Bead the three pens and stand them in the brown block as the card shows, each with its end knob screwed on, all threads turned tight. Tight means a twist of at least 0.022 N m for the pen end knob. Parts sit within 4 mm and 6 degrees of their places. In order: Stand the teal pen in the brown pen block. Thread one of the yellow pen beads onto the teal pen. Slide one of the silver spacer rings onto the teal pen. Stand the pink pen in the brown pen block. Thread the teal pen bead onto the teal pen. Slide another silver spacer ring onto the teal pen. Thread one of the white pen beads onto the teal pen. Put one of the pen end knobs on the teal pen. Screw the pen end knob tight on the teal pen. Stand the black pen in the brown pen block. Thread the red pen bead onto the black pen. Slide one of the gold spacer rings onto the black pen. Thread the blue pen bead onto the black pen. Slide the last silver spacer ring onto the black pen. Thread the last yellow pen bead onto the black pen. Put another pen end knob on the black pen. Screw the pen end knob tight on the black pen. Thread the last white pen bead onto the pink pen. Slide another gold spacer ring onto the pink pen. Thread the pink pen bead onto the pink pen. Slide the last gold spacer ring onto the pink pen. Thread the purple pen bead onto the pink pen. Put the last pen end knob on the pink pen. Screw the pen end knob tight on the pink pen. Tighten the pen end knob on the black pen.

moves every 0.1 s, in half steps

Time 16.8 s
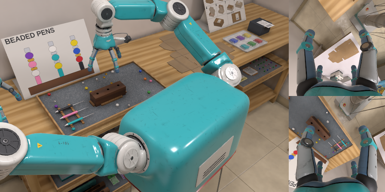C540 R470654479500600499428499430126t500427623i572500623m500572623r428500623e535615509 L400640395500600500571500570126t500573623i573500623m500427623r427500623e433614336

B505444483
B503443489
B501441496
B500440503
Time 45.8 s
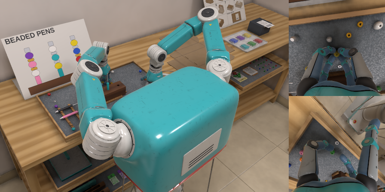C540 R523719519500600500421500439024t500481611i590500614m500519611r403500608e582637551 L457722539498599512526489596013t500513623i513500624m500486623r487500623e455657461

Lt500498499i496500498m500503499r503500498
hold
Li497500498
hold
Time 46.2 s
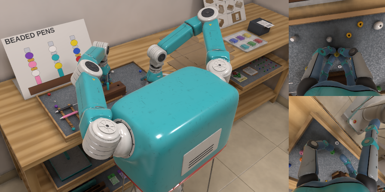C540 R523719519500600500421500439024t500481611i590500614m500519611r403500608e582637551 L457723539498599512526489596013t500513623i513500623m500487623r487500623e455657461

L503500500m500502499
Lt500498499e497510498
hold
hold
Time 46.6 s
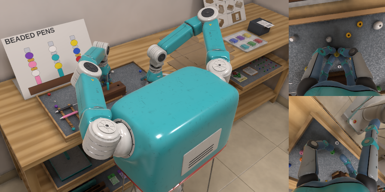C540 R523719519500600500421500439024t500481611i590500614m500519611r403500608e582637551 L457723539498599512526489596013t500513623i513500623m500487622r487500623e454658461

L501498498
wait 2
L501496498
L501492498
L501486498
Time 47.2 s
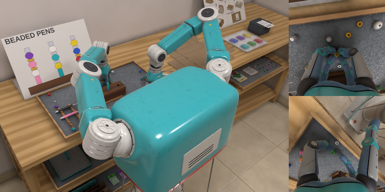C540 R523719519500600500421500439024t500481611i590500614m500519611r403500608e582637551 L457722539498599512526489596013t500513623i513500623m500487623r487500623e454658461

L502460494
L504428488
L506406479
L509398472
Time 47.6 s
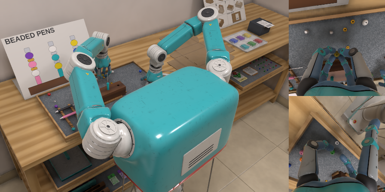C540 R523719519500600500421500439024t500481611i590500614m500519611r403500608e582637551 L458706536497599512526489596013t500513623i513500623m500487623r487500623e449647459

L514396465
L516398459
L520404450
L526414439
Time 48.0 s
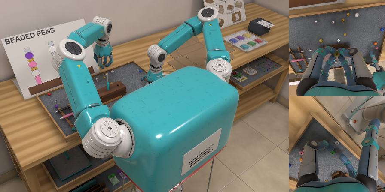C540 R523719519500600500421500439024t500481611i590500614m500519611r403500608e582637551 L462685526497599513526488596013t500513623i513500623m500487623r487500623e443631451

L528436426498500499500
L531462419
L526490432
L518508456
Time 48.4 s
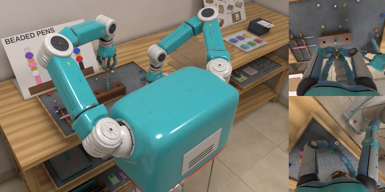C540 R523719519500600500421500439024t500481611i590500614m500519611r403500608e582637551 L467679511498599513525488596013t500513623i513500623m500487623r487500623e436620441

L511512478
L504510491
hold
hold
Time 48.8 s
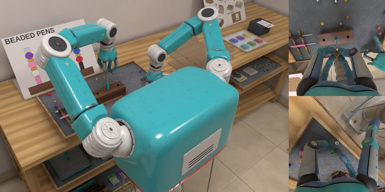C540 R523719519500600500421500439024t500481611i590500614m500519611r403500608e582637551 L468682509498599512525489596013t500513623i513500623m500487623r487500623e434620440

hold
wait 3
L500502503
L498504506503500500500
L497504508504500501500
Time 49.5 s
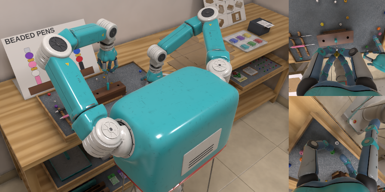C540 R523719519500600500421500439024t500481611i590500614m500519611r403500608e582637551 L468682510498599513526488596013t500513623i513500623m500487623r487500623e434621440

L498504506e504498501
L498506506502500501500
L499504504
L500506503502500501500
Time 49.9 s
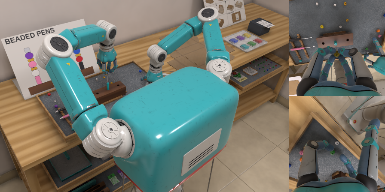C540 R523719519500600500421500439024t500481611i590500614m500519611r403500608e582637551 L467684512497599514526487596013t500513623i513500623m500487623r487500623e435621441

L500508500
L501508498
L501508498
L501508498
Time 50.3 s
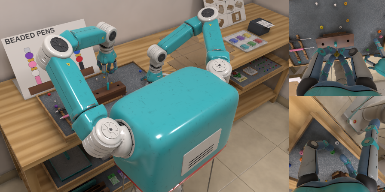C540 R523719519500600500421500439024t500481611i590500614m500519611r403500608e582637551 L467686512497599515526486596013t500513623i513500623m500487623r487500623e435622441

L501508498
L501508498
L501508498
L501508498
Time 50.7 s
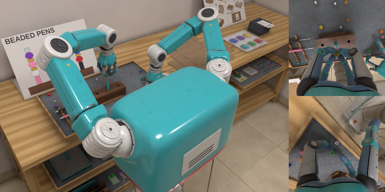C540 R523719519500600500421500439024t500481611i590500614m500519611r403500608e582637551 L467689512497599515526486596013t500513623i513500623m500487623r487500623e434623442

L501508498
L501508498
L501508498
L501508498
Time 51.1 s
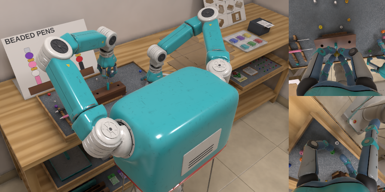C540 R523719519500600500421500439024t500481611i590500614m500519611r403500608e582637551 L467691512497599515526486596013t500513623i513500623m500487623r487500623e434624442

L500510500
L500510500
L501508498
L501508498
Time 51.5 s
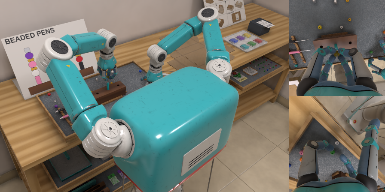C540 R523719519500600500421500439024t500481611i590500614m500519611r403500608e582637551 L467694512497599515526486596013t500513623i513500623m500487623r487500623e434625443

L501508498
L501508498
L501508498
L501508498
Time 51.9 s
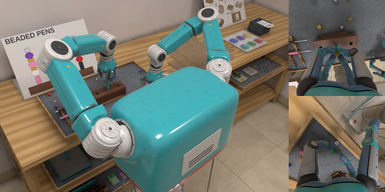C540 R523719519500600500421500439024t500481611i590500614m500519611r403500608e582637551 L467696512497599515526486596013t500513623i513500623m500487623r487500623e434626443

L501508498
L501508498
L501508498
L501508498
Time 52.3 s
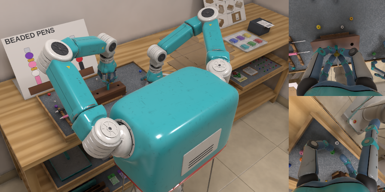C540 R523719519500600500421500439024t500481611i590500614m500519611r403500608e582637551 L467699512497599515526486596013t500513623i513500623m500487623r487500623e434627444

L501506498
hold
hold
hold
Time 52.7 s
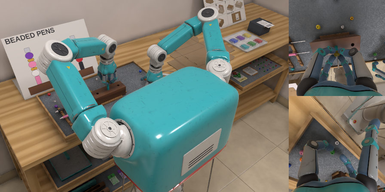C540 R523719519500600500421500439024t500481611i590500614m500519611r403500608e582637551 L467700512497599515526486596013t500513623i513500623m500487623r487500623e433628444

R506512499 Lt500499499i499500499m500501499r501500499
R508524499 L500494500t500499500i499500500m500501500r501500500
R508528499e495512504 Lt500502500i501500500m500499500r499500500
R506526499 L501492498t500503500i503500500m500497500r497500500
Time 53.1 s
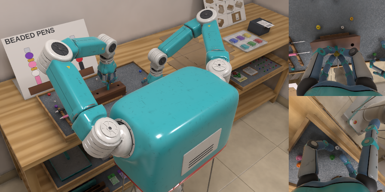C540 R524724519500600500421500439024t500481611i590500614m500519611r403500608e581639551 L467699512497599515526486596015t500514623i514500623m500486623r486500623e434628444

R504522498 L502490497t500504500i504500500m500496500r496500500
R501514498 L501482498t500504500i504500500m500496500r496500500
R501504498 L500458500t500503500
R501500498 L498432496t500502500i502500500
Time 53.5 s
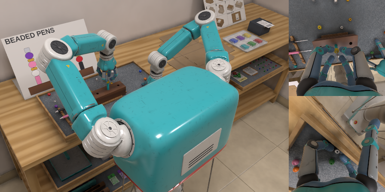C540 R524727519500600500421500439024t500481611i590500614m500519611r403500608e580641552 L467693512497599515526486596023t500518623i518500623m500482623r482500623e434626443

L491422486r499500500
L482428471498500499500
L464456448496500499500
L449484429493500500500
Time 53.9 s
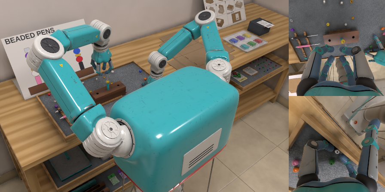C540 R524727519500600500421500439024t500481611i590500614m500519611r403500608e580641552 L461681504497599513526488596024t500518623i518500623m500482623r482500623e430619435

L443502419491500498500e449492431
L443510417494500498500e451496428
L443514419494500498500e453502427
L445520421493500500500
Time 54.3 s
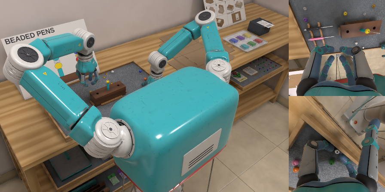C540 R524727519500600500421500439024t500481611i590500614m500519611r403500608e580641552 L447684486499600508525492596024t500518623i518500623m500482623r482500623e418618419

L446528422493500500500
L447532425493500500500
L447538427493500500500
L453542432492500497500
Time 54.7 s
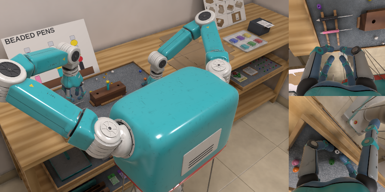C540 R524727519500600500421500439024t500481611i590500614m500518611r403500608e580641552 L436693470500600503525497597024t500518623i518500623m500482623r482500623e410622404

Rm500501501 L465536446494500498500
L477526465e490508473
L486518479497500500500
L492510487
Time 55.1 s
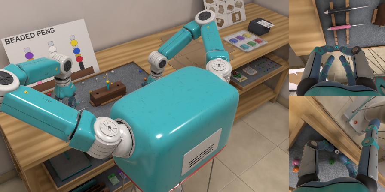C540 R524727519500600500421500439024t500481611i590500614m500519611r403500608e580641552 L431698463500600501525499597024t500518623i518500623m500482623r482500623e407625397

hold
hold
hold
Rt500505500i506500494m500495500
hold
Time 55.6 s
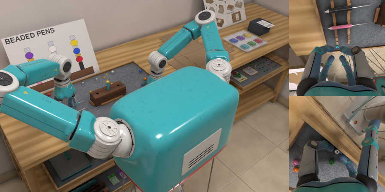C540 R524727519500600500421500439023t500482611i590500614m500518611r403500608e580641552 L430699462500600500525500597024t500518623i518500623m500482623r482500623e407625397

hold
Rt500504500m500495500
Rt500504500m500495500
Rt500504500
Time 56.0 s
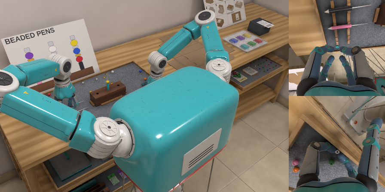C540 R524727519500600500421500439011t500488611i592500612m500512611r403500608e580641552 L430699462500600500525500597024t500518623i518500623m500482623r482500623e407625397

Rt500504500m500495500
Rt500500499m500499499
Rt500502498i502500498m500496497r503500503
Ri500500499r505500504
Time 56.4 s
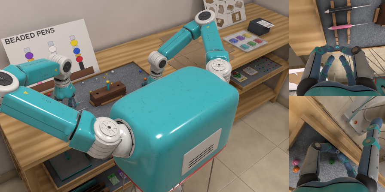C540 R524727519500600500421500439008t500489611i592500612m500510611r404500609e580641552 L430699462500600500525500597024t500518623i518500623m500482623r482500623e407625397

R501490498i499500501r505500504
R501476498t500503499i499500501m500496498r505500504
R482464497500504500500i499500500r505500504
R449456494500510500500i499500500r505500504
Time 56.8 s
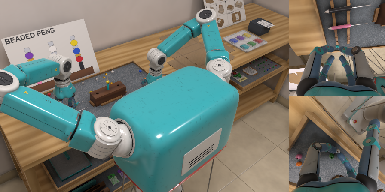C540 R521722518500600500419500441007t500490611i589500615m500510611r410500614e580639551 L430699462500600500525500597024t500518623i518500623m500482623r482500623e407625397

R426448492500512500500
R419436491500514500500i496500503r503500502
R423428492500516500500e446462479
R427422490500516500500i495500503
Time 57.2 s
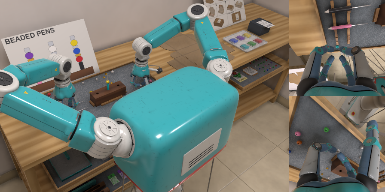C540 R504708517500600500413500450007t500490611i586500617m500510611r414500617e567633548 L430699462500600500525500597024t500518623i518500623m500482623r482500623e407626397

R429420491500516500500
R430420493500516500500t500503498i499500500r501500501
R429422491502516501500i499500500
R424424491502516501500
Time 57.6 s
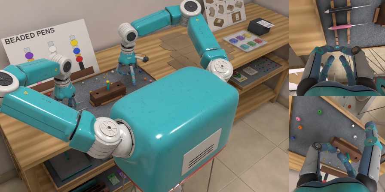C540 R488691515500600500408500461007t500490611i583500618m500510611r414500617e556626542 L430699462500600500525500597024t500518623i518500623m500482623r482500623e407626397

R417436490500516500500r498500499e437480460
R410452490500516500500e428488453
R417472490502514501500e433500457
R437494490502510501500e447510467
